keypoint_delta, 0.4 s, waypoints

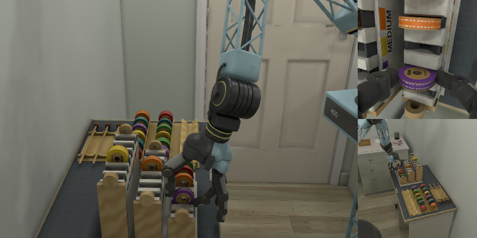R 17 631 864, -38 93 1, 93 38 -3, 46, tips 0 -36 175, 30 95 176, 0 33 178, -30 95 176. Base. Camera 727, 0 44 90, 100 0 0

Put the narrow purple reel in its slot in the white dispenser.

R499503501495498499503502499t500498500i500500500m500502500r500501500 B500500500
